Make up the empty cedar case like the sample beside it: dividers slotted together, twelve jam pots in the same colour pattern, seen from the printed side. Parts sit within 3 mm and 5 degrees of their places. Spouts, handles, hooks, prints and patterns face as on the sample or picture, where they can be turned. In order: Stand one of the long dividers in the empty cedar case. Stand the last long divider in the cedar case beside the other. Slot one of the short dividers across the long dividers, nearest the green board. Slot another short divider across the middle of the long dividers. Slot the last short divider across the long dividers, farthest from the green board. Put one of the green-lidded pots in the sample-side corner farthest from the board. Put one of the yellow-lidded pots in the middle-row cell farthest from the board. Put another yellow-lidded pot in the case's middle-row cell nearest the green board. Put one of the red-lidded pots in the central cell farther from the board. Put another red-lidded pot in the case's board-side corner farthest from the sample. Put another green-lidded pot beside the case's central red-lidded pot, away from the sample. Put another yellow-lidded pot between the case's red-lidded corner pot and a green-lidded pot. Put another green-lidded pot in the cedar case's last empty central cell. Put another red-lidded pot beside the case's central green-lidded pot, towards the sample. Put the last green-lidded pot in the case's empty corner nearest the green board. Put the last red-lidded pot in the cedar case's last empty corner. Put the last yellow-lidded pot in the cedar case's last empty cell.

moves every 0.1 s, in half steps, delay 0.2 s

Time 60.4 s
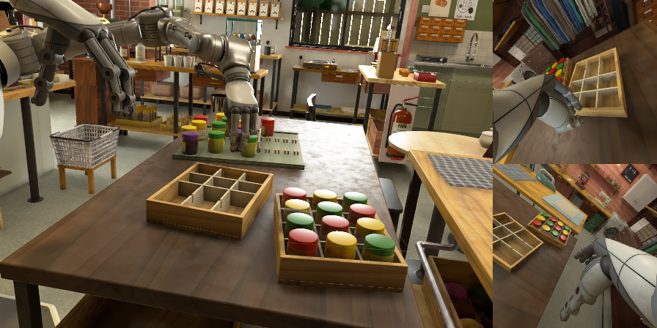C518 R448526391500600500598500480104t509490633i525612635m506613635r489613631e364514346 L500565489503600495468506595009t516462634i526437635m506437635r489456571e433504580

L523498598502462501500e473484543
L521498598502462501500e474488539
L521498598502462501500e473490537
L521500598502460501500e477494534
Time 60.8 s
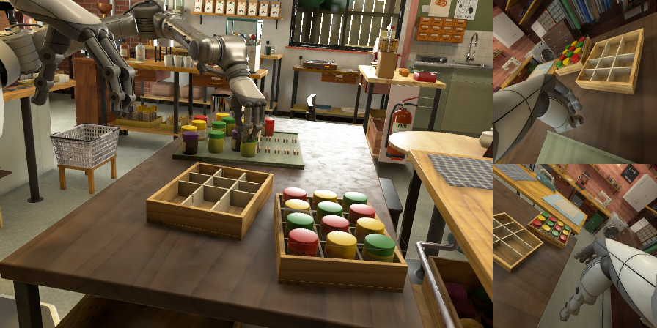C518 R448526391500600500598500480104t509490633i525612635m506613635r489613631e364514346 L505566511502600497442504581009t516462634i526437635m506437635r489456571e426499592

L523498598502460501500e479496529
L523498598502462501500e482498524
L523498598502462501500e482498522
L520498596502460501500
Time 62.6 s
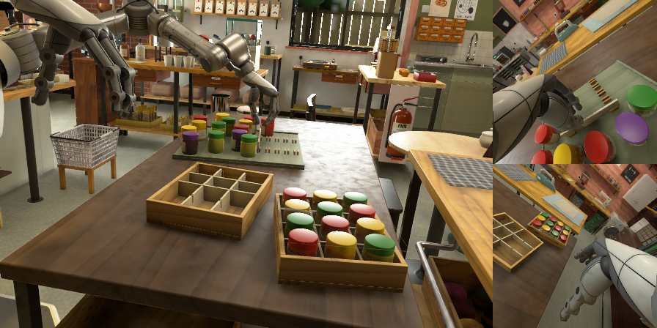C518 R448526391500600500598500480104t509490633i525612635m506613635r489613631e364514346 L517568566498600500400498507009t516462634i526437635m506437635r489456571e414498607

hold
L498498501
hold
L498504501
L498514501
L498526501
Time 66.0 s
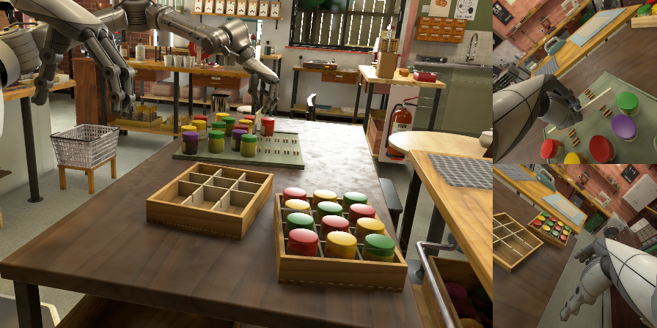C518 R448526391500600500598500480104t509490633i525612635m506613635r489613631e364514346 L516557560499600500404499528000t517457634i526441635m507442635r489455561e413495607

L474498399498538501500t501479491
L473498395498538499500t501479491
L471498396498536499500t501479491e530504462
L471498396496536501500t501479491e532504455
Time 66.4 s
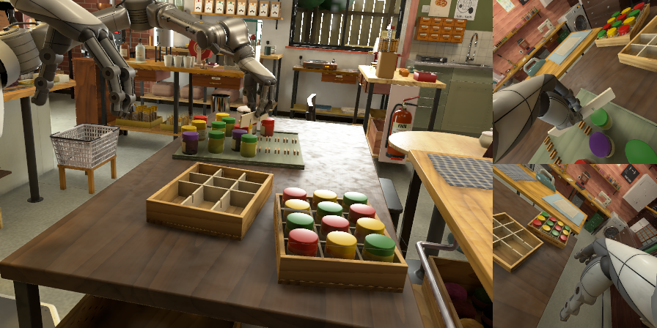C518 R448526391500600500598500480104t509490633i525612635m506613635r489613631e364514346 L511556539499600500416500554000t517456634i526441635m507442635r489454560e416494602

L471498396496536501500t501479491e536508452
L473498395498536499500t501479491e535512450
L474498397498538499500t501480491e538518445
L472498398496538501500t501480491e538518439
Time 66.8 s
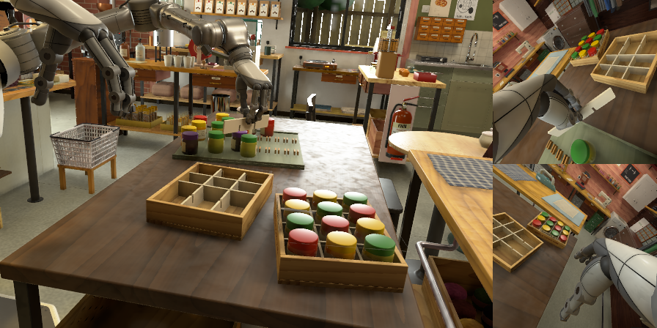C518 R448526391500600500598500480104t509490633i525612635m506613635r489613631e364514346 L506556516499600498433501574000t517456634i526441635m507442635r489454560e422494594

L474498397496536501500t501480491
L471498396498536501500t501479492
L471498396498536501500t501479492
L473498395496536501500t501479492e534528417
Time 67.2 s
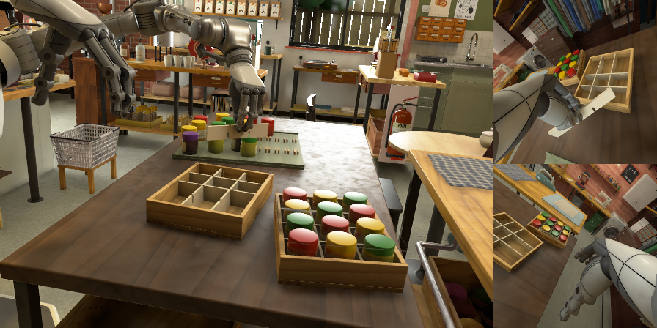C518 R448526391500600500598500480104t509490633i525612635m506613635r489613631e364514346 L501556494498600497456502590000t517457634i526442635m507442635r489454560e429497583

L474500397496536501500t501479492e528526412
L472504398498536501500t501479491e526530405
L472510398498536501500t500479491e524536397
L474520397496538499500t500479491e519542390
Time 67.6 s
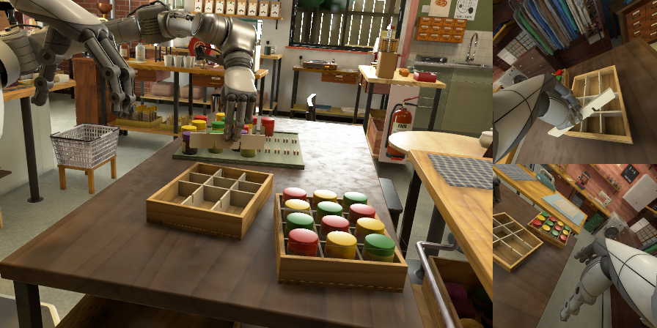C518 R448526391500600500598500480104t509490633i525612635m506613635r489613631e364514346 L496556471496600496482503598000t517457634i526441635m507442635r489454560e436502566

L474530399496538499500t500480491
L474534407498536501500t500480491
L479530423498532501500t500480491m499510494
L485522442498528501500t500480492
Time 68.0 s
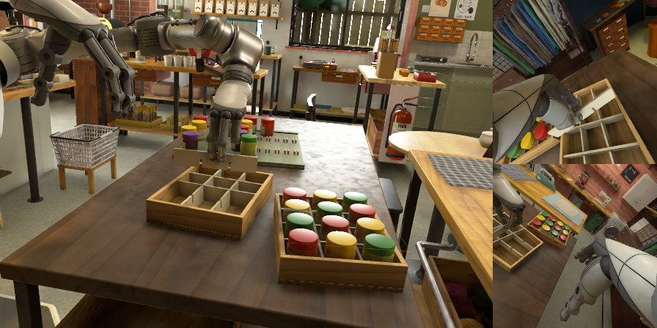C518 R448526391500600500598500480104t509490633i525612635m506613635r489613631e364514346 L491562449495600496510505599000t517457634i526442635m507442635r489454560e440510544

L488516466500520500500t500480492
L491508484500510500500t500480492
Lt500479492
L497498503499500498500t500479492
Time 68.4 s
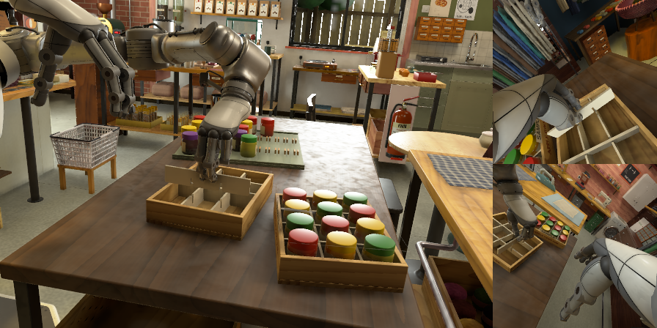C518 R448526391500600500598500480104t509490633i525612635m506613635r489613631e364513346 L488567437493600496528505596000t517457634i526442635m506443635r489454560e439517524

Lt500479492
Lt500480491
L499498502498504501500t500480491i498511495m500510495
L501500502497508503500t499480491
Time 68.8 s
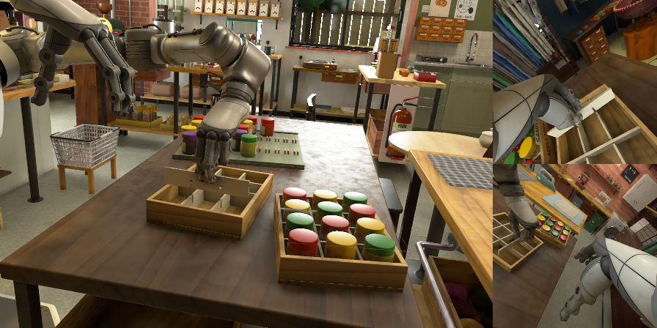C518 R448526391500600500598500480104t509490633i525612635m506613635r489613631e364513346 L488567437494600496528505596000t517457634i526442635m506443635r489454560e439517522

L499504502497510505500t499480492
L497506503497508503500t499479492i497509496m499509495
L495506504t499479492
L495506506t500479492
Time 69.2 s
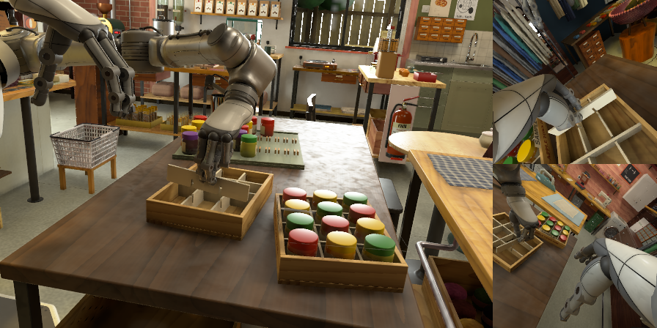C518 R448526391500600500598500480104t509490633i525612635m506613635r489613631e364514346 L489568436491599495533508594000t517457634i526443635m508443635r489454560e437519517

L495506504500500500500t499479492
L497506503t499480492i498510496m498510495
L497504503499500496500t499480492
L495504504498500492500t499480492
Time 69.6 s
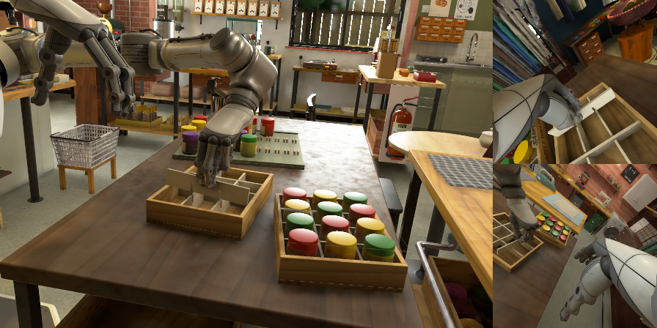C518 R448526391500600500598500480104t509490633i525612635m506613635r489613631e364513346 L489569436491599494534509594000t517457634i525442635m508442635r489454560e437520516

L493504506t499480492e504498513
Lt499480492
L495498504499500498500t499480492
Lt499480492
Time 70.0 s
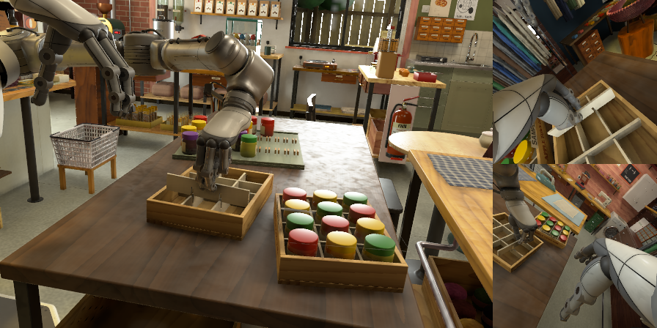C518 R448526391500600500598500480104t509490633i525612635m506613635r489613631e364514346 L488571437494600493535508593000t517457634i526442635m506442635r489454560e438520520

Lt499480492
L497496503t499480492
Lt499480492
Lt499480492
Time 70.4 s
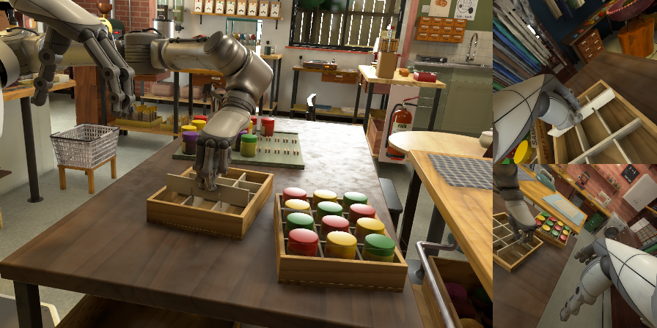C518 R448526391500600500598500480104t509490633i525612635m506613635r489613631e364514346 L488571437495600493535508593000t517457634i526442635m506442635r489454560e438520521

Lt499480492
L495500504499498496500t498480492
L495504504498496494500t498480492
L495508504t498480492
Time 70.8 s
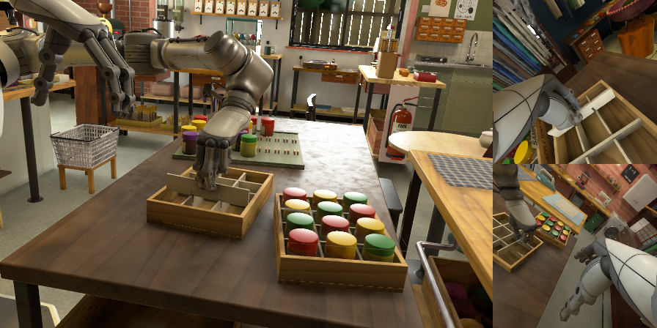C518 R448526391500600500598500480104t509490633i525612635m506613635r489613631e364514346 L488571436495600493535508593000t517457634i526442635m506442635r489454560e438520521

L497510503t498480492
L497514503t498480492
L497518503t498480492
L497520503t498480492
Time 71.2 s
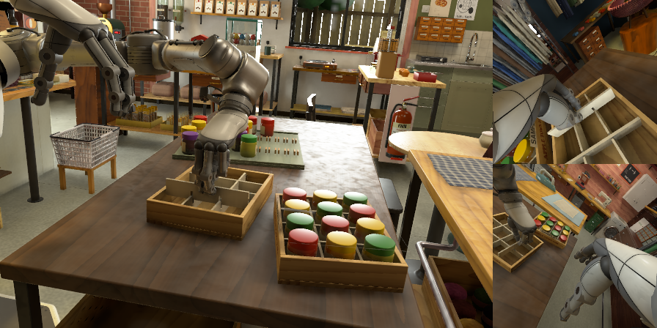C518 R448526391500600500598500480104t509490633i525612635m506613635r489613631e364514346 L488573436497600493533508594000t517457634i526442635m506442635r489454560e439520524

L497518503t498480492
L497516503t498480492
L499518502t498480492m500509496
L499518502t498480492i497511496
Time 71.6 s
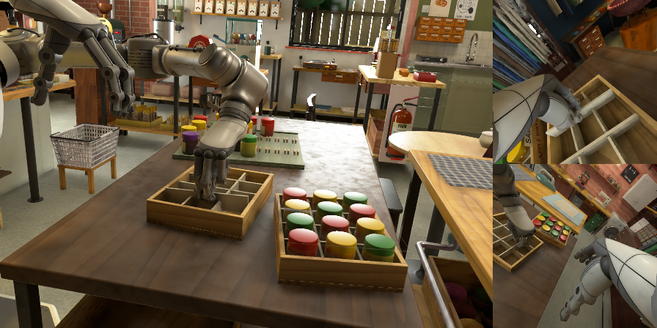C518 R448526391500600500598500480104t509490633i525612635m506613635r489613631e364514346 L488576436497600493533508594000t517457634i526442635m506443634r489454560e439523524

L497508503t498480492
Lt498480492
Lt497480491
Lt497480491
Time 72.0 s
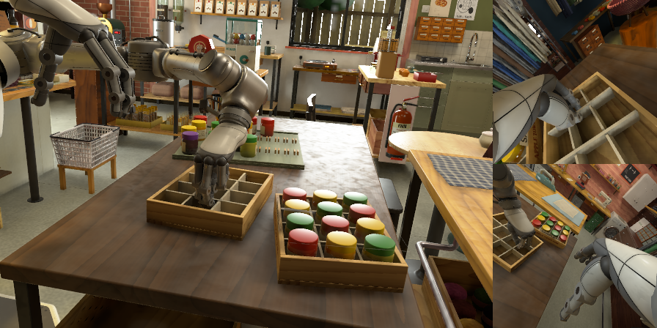C518 R448526391500600500598500480104t509490633i525612635m506613635r489613631e364514346 L488579436497600493533508594000t517457634i525442635m507443635r489454560e440524524

Lt497480491
Lt498490497i499505498m499505498
L499500504t500499500i500499500m500499500
L499498504t500501500
Li500499500m500499500
L497490503m500499500
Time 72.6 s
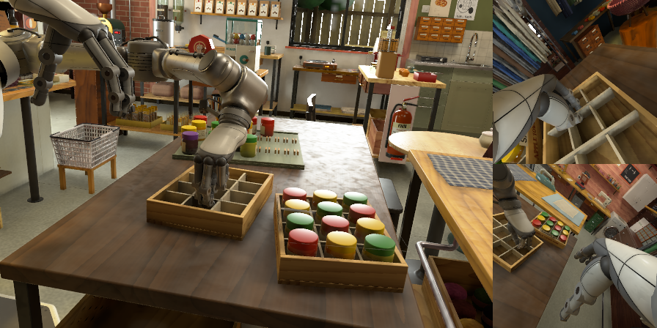C518 R448526391500600500598500480104t509490633i525612635m506613635r489613631e364514346 L488579436497600493533508594001t517458634i525441635m507442635r489454560e440524524

L497480503t500501500i500499500
L496462507t499504500i500495500m500495500r500500501
L496442514t499509500i500492500m500491500r500502505
L496438530500502500500t498511500i500489500m500489500r500503507e501466516
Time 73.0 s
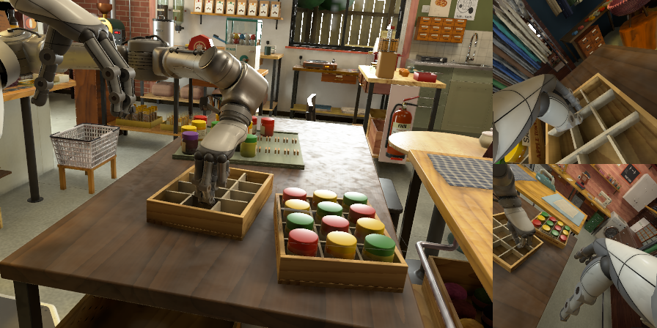C518 R448526391500600500598500480104t509490633i525612635m506613635r489613631e364514346 L488577436497600493533508594004t517460634i525439635m507440635r489454560e440523524

L496452551t498511500i500489500m500488500r500503507e505468538
L497470574500502500500t498511500i501489500m500489500r500501506
L497486595502504499500t498511500i501489500m500489500r500500504
L495496610t498510500i500491500m500491500
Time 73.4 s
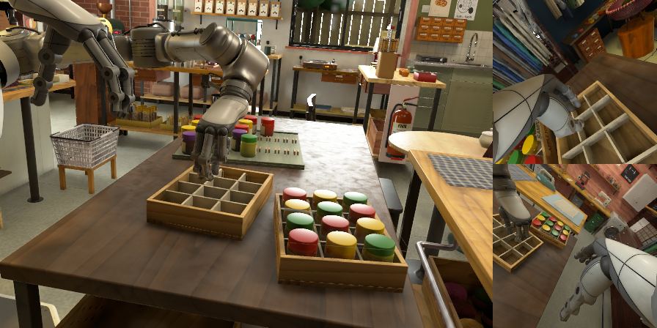C518 R448526391500600500598500480104t509490633i525612635m506613635r489613631e364514346 L488566444498600493534507594029t515472634i525427635m507427635r489457568e440516531

L494500614502504501500t499506500i500494500m500494500r500500501e499500594
L495500616502506501500r500500501e496498585
L496498614502508499500e492502579
L496498614502508499500e489504576
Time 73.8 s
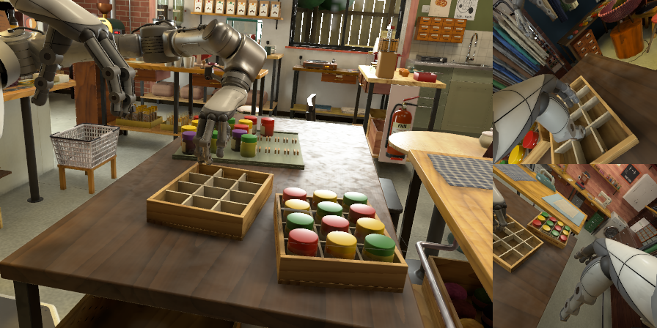C518 R448526391500600500598500480104t509490633i525612635m506613635r489613631e364514346 L487565467498600494537506593050t513483634i526416635m507416635r489457571e441515553

L497500616504508501500e484504572
L497500616504508501500e482500566
L496500614504508499500
L496500614504508499500
